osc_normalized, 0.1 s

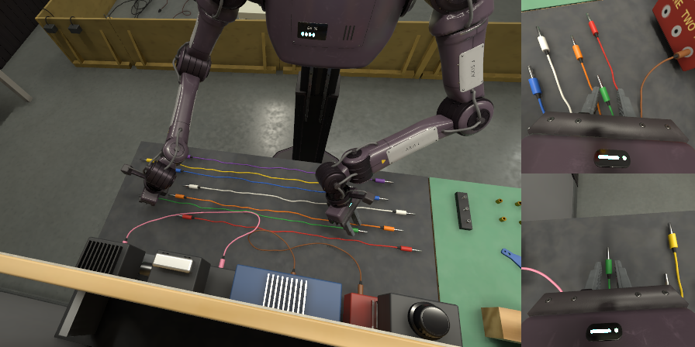R 422 -521 889, 2 -57 -82, -100 -3 0, 24. L 428 157 890, 33 47 -82, 89 -44 11, 32. Base. Camera 702 -17 1731, -43 -15 -89, -18 98 -7

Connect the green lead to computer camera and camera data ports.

[0.001, 0.000, -0.018, 0.001, 0.000, -0.030, 0.57, 0.004, -0.005, -0.014, 0.001, 0.002, -0.013, 0.41, 0.000, 0.000, 0.000]
